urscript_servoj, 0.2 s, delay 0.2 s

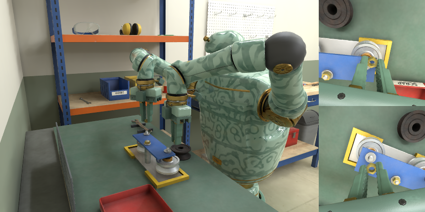R joints 133 24 -102 102 -94 104 -173, 460 -72 164, -2 1 -100, -56 83 2, 16. L joints 146 27 -120 112 149 -85 86, 439 108 141, 0 0 -100, 14 99 0, 16. Torso joints 236. Base. Camera 822 716 446, -45 -85 -26, -88 47 0
servoj([2.3192, 0.4275, -1.7765, 1.7756, -1.6416, 1.8068, -3.0201]) # right
rq_move(217) # right
servoj([2.5535, 0.4683, -2.0875, 1.9573, 2.6062, -1.4899, 1.5041]) # left
rq_move(217) # left
set_torso([0.236])
set_base([0.000, 0.000, 0.0000])

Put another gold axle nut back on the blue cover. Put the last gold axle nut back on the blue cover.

servoj([2.3203, 0.4297, -1.7746, 1.7807, -1.6435, 1.8046, -3.0146]) # right
rq_move(255) # right
servoj([2.5215, 0.4266, -2.0358, 1.8127, 2.6633, -1.6015, 2.0392]) # left
rq_move(255) # left
set_torso([0.235])
